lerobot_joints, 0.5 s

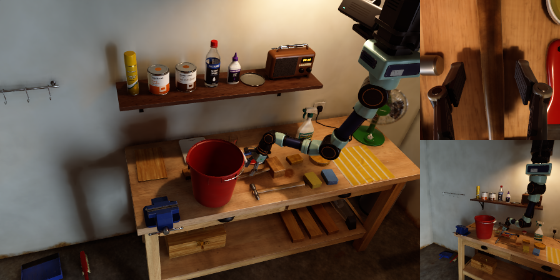R joints -47 8 75 20 -67 127, 250 378 64, -4 42 -91, 100 9 0, 58. Torso joints 534. Base. Camera -1025 970 1420, 74 -21 -64, -22 -97 5
{"j1.pos": -47.4, "j2.pos": 7.8, "j3.pos": 74.8, "j4.pos": 19.7, "j5.pos": -66.6, "j6.pos": 127.1, "grip.pos": 60, "t1.pos": 534.1, "forward.pos": 0.0, "left.pos": 0.0, "turn_left.pos": 0.0}

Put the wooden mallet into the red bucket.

{"j1.pos": -50.0, "j2.pos": 15.1, "j3.pos": 56.9, "j4.pos": 19.6, "j5.pos": -56.9, "j6.pos": 125.9, "grip.pos": 60, "t1.pos": 534.2, "forward.pos": 0.1, "left.pos": -0.1, "turn_left.pos": 0.0}
